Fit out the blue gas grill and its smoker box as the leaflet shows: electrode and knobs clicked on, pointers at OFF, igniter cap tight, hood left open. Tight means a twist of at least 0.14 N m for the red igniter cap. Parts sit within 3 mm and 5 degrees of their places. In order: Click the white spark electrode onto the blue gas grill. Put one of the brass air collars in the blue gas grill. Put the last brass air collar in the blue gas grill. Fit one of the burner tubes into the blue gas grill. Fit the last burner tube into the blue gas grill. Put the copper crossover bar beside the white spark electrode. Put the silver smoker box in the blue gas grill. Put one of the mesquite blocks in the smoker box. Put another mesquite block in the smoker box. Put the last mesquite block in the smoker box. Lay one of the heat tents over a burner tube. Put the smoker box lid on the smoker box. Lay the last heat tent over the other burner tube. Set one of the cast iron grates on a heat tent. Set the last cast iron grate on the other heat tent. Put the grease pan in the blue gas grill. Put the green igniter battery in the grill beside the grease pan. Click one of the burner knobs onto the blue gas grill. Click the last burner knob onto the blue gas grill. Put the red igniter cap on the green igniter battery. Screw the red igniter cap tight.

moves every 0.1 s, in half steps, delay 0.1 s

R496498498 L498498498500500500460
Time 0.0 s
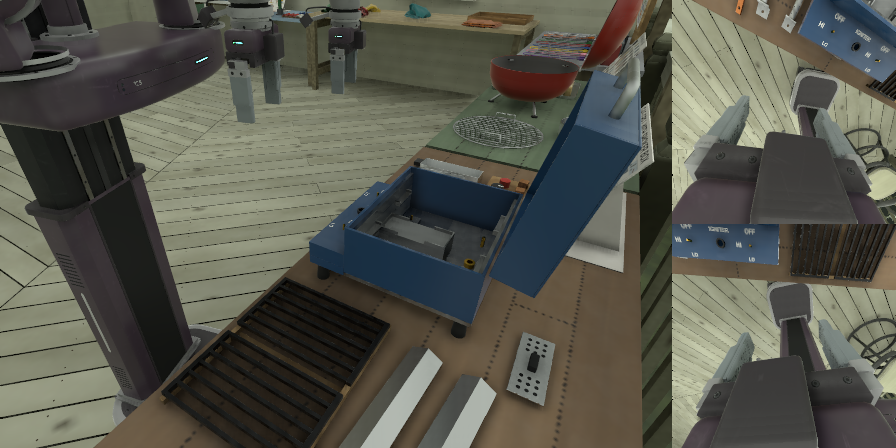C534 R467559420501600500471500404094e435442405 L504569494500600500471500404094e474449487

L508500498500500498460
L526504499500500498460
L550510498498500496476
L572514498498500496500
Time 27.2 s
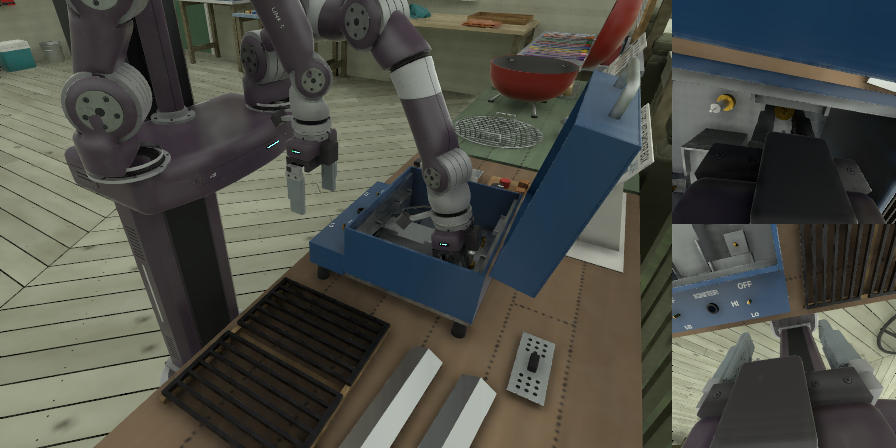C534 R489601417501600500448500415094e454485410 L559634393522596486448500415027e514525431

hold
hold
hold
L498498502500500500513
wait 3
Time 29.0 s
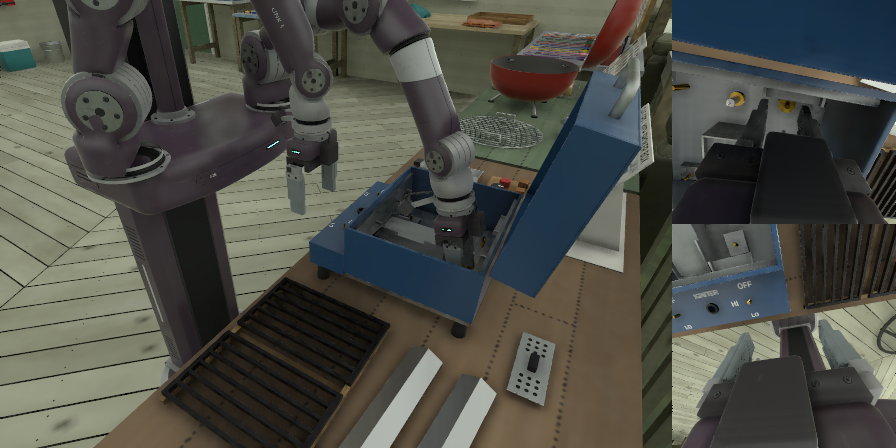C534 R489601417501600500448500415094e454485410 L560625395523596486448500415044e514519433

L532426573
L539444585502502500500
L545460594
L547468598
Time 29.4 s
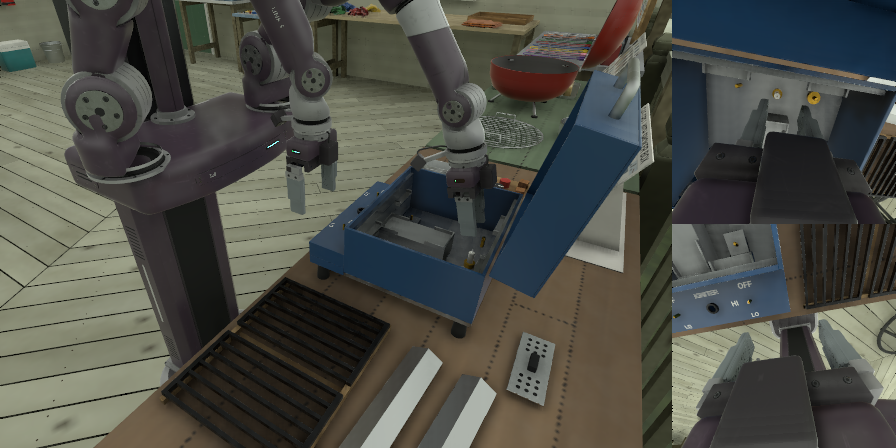C534 R489601417501600500448500415094e454485410 L567611411523596486447500415044e514505445

L547468600500500500500
L547470600
L547472600
L549478600
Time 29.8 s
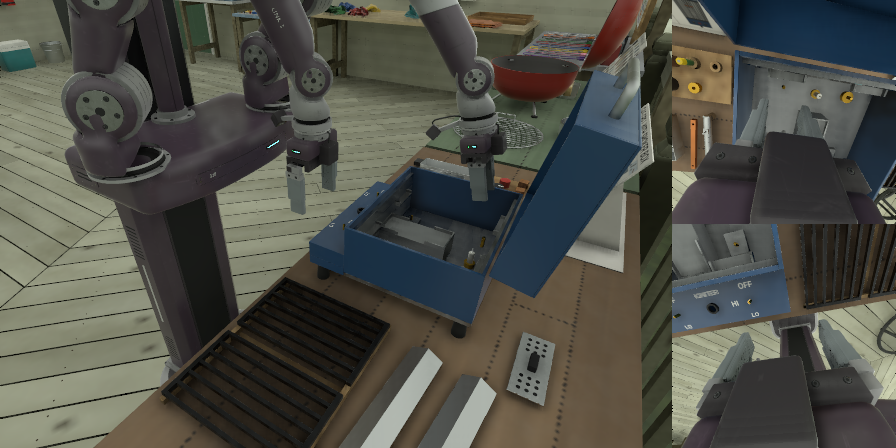C534 R489601417501600500448500415094e454485410 L579604435523596485446499416044e518500461

L549488602
L549502602
L549514602502498500500
L547530598
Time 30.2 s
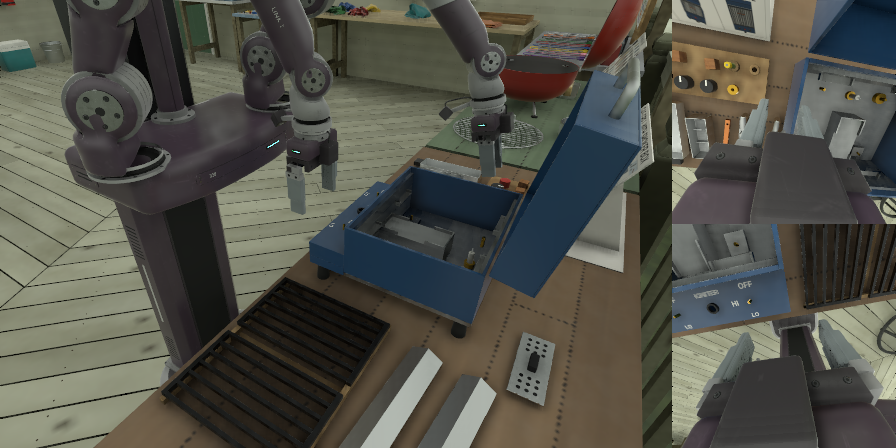C534 R489601417501600500448500415094e454485410 L589604457522596485447499415044e524503473

L543546589
L535566577
L530580565
L522590555502498498500
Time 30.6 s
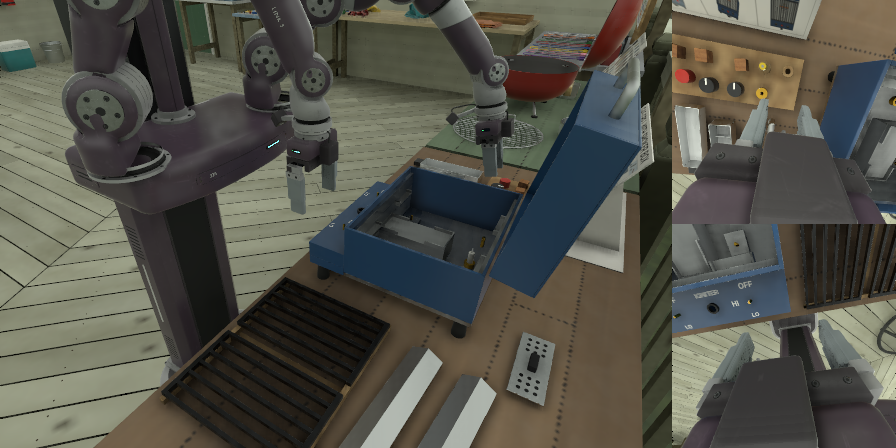C534 R489601417501600500448500415094e453485410 L597617474522597485447499415044e533516482

L517590545
L511576530
L505558520
L502540510
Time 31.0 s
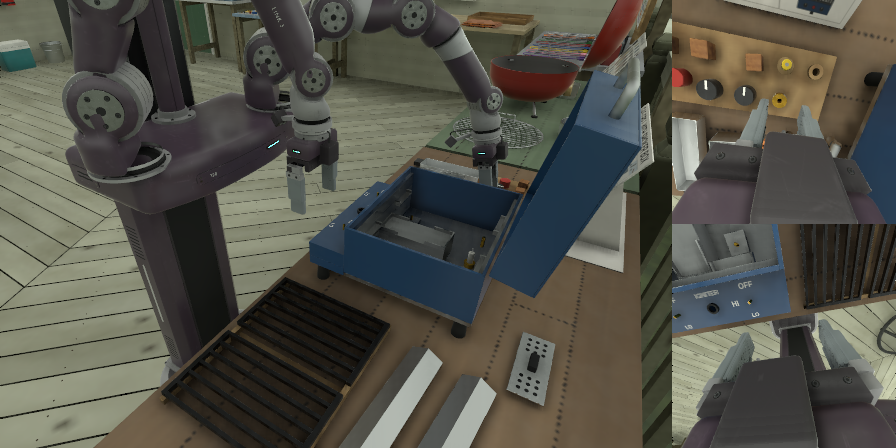C534 R489601417501600500448500415094e453485410 L600633481522597486447500415044e537528486

L498526502
L496512500
hold
hold
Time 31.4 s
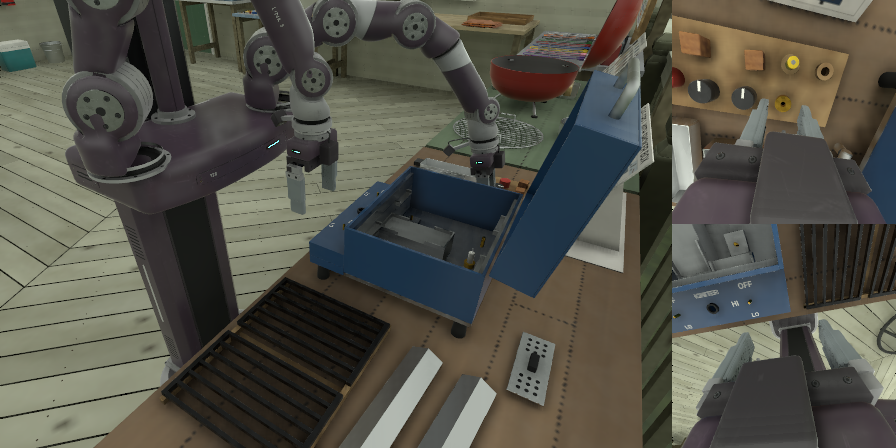C534 R489601417501600500448500415094e453485410 L601638482522596486448500415044e538533487

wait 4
L498496498
hold
hold
hold
L498510500
L498524500
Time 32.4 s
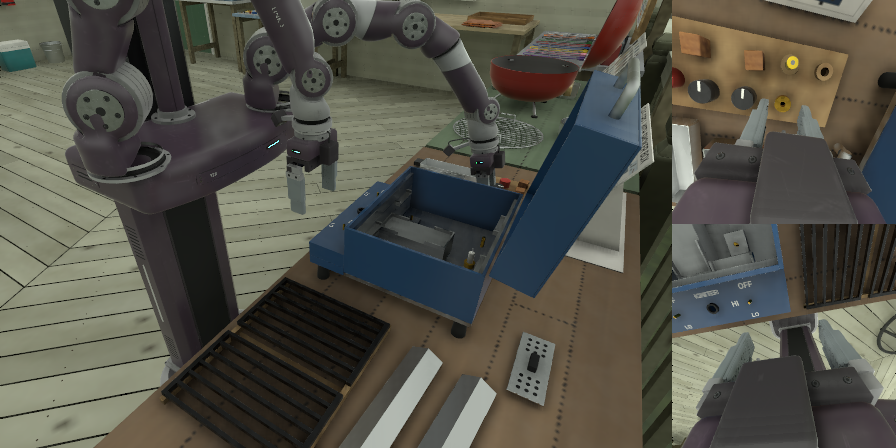C534 R489601417501600500448500415094e453485410 L601638482523596486448500415044e538533486

L496532500
L496532500500500500500
L498526500
L498518500
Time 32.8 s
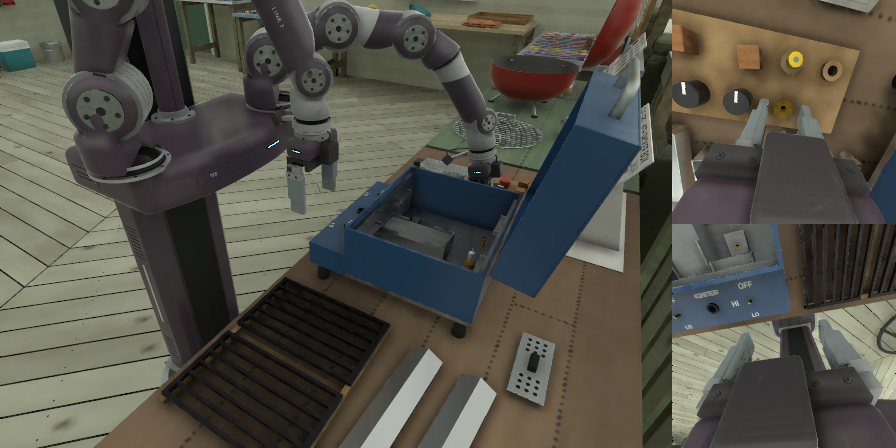C534 R489601417501600500448500415094e453485410 L600645482522597486447500415044e539539487

L498508498
hold
hold
hold
L498498500500500500460
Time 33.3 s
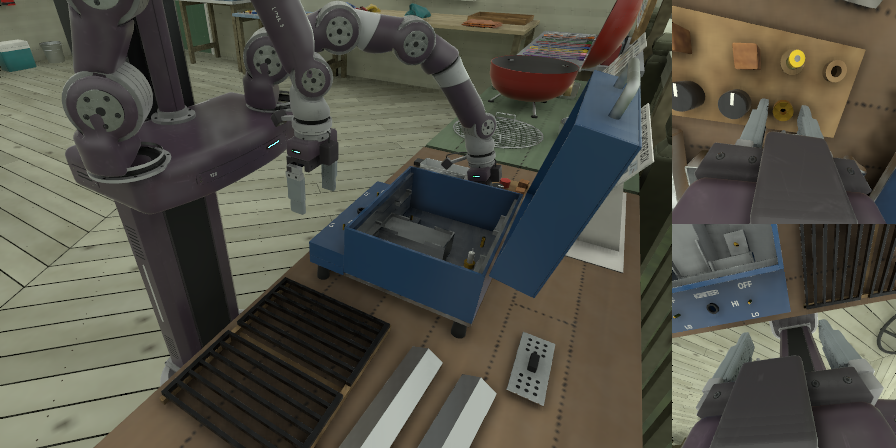C534 R489601417501600500448500415094e453485410 L601647482522597486447500415044e539541486

L498498500500500500460
L498498500500500500460
L498496500500500500490
L498496500500500500490
L498496500500500500490
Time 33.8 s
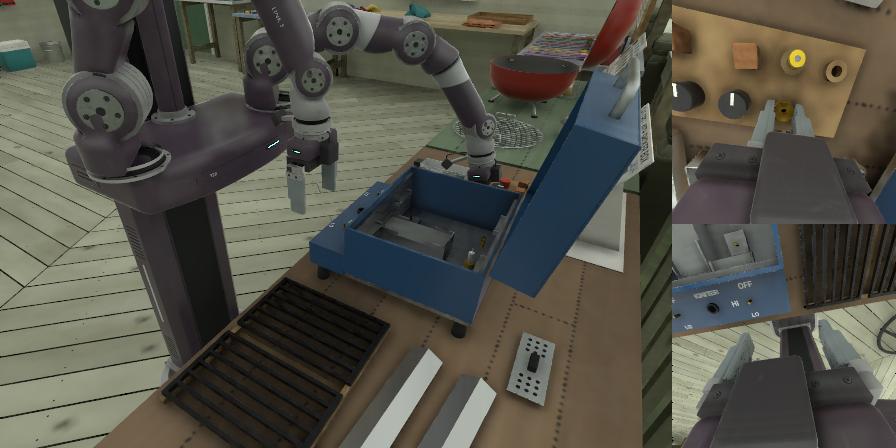C534 R489601417501600500448500415094e453485410 L601647482522597486448500415027e539541487

hold
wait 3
L498482500
L496464498
L490442486
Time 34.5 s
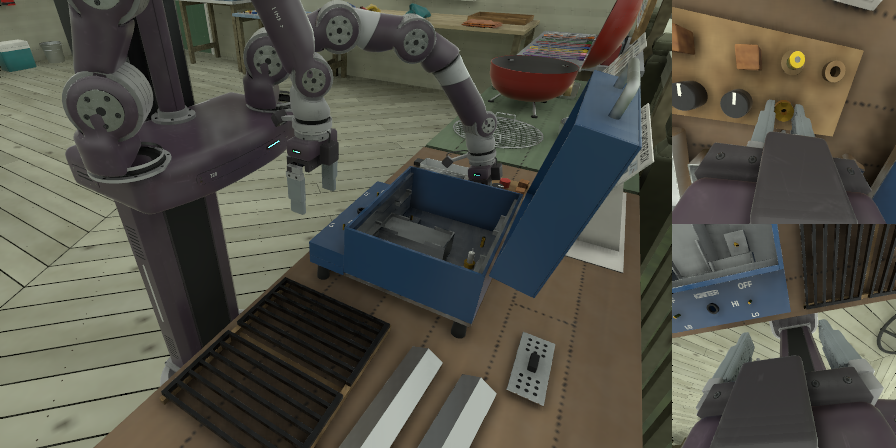C534 R489601417501600500448500415094e453485410 L601645482522597486448500415027e539540487

L485426471
L477418455500500500500
L470420445
L468420439
